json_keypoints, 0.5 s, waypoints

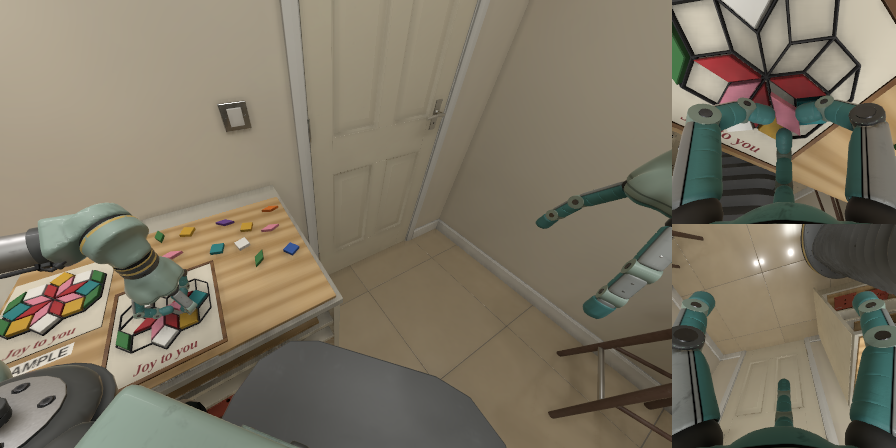R 360 -254 298, 0 0 -100, 0 100 0, 142, tips 0 -82 147, 71 41 147, -71 41 147. L 245 433 39, 0 0 -100, 92 39 0, 23, tips 0 22 133, 16 -10 132, -16 -9 133. Base. Camera 103 24 524, 71 20 -68, 27 -96 0
{"right": {"points": [360.8, -254.4, 418.4, 360.3, -335.4, 298.4, 360.7, -173.3, 298.4], "thumb": [0.0, -81.8, 146.7], "index": [70.7, 40.8, 146.7], "middle": [-70.7, 40.8, 146.7]}, "left": {"points": [244.8, 433.6, 158.6, 264.6, 441.4, 38.6, 225.0, 424.9, 38.7], "thumb": [0.0, 21.5, 132.6], "index": [15.9, -9.6, 132.4], "middle": [-15.9, -9.0, 132.6]}, "base": [0.0, 0.0, 0.000]}

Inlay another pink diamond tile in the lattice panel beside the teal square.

{"right": {"points": [361.1, -254.4, 418.3, 360.6, -335.5, 298.3, 360.9, -173.4, 298.2]}, "left": {"points": [242.0, 438.7, 153.8, 254.6, 443.7, 33.7, 228.6, 433.1, 33.8], "thumb": [0.0, 18.7, 131.3], "index": [15.5, -8.3, 131.0], "middle": [-15.0, -7.1, 131.9]}, "base": [-0.1, -0.1, 0.000]}
